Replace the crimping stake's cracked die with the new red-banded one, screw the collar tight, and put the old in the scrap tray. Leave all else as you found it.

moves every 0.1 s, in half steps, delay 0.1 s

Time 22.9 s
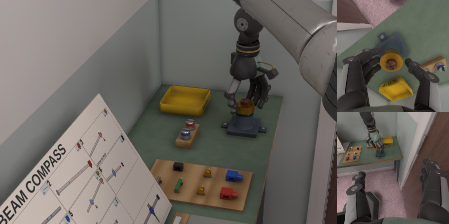C529 R648623572420550533537498593126t500425645i523574647m500574647r477574647e743635510 L548676578500600500414500449057t500538645i523464646m500463646r477464646e540576507

L498498498500612500500e506504503
L500498500500612500500e506506503
L500500500500614500500e511512506
L500498498500614500500e511510506
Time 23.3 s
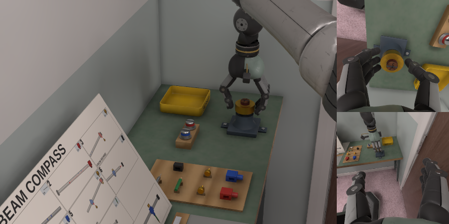C529 R648623572420550533537498593126t500425645i523574647m500574647r477574647e743635510 L548677578500600500405500531057t500538645i523464646m500463646r477464646e540577507

L500498498500612500500e506506503
L500498498500614500500e506506503
L502498498498612500500e506506503
L502498498498614500500e508504503
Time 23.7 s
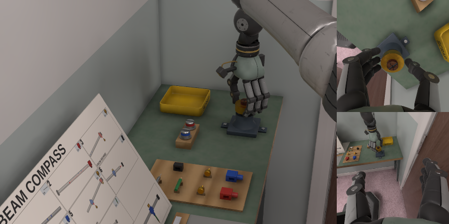C529 R648623572420550533537498593126t500425645i523574647m500574647r477574647e743635510 L548677579500600500459500591057t500538645i523464646m500463646r477464646e540577507

L503498496500616500500e506508503
L503498496500614500500e504508503
L501498496498614500500e506504503
L501498496498612500500t500499500e508502503
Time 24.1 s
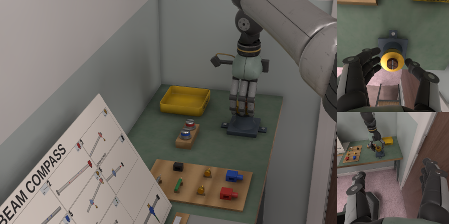C529 R648623572420550533537498593126t500425645i523574647m500574647r477574647e743635510 L549677579500600500542500591057t500538645i523464646m500463646r477464646e541578508

L501498494500604498500t500496500i500504500m500504500r500504500
L501498494500590498500t500493500i500507500m500507500r500507500e500502500
L499498496500558500500t500490500i500510500m500510500r500510500
L499500496500524500500t500488500i500511500m500499500r500511500
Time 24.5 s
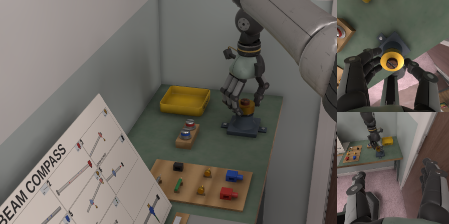C529 R648623572420550533537498593126t500425645i523574647m500574647r477574647e743635510 L549677578500600500591500542050t500534645i523468646m500466647r477468646e540577507

L500498498t500499500i500499500m500501500r500499500
Lt500489497i500501500m500507499r500501500
L498498498500480500500t500480493i500506498m500515497r500505498
L498498498500448500500t500475490i500511497m500518496r500511497
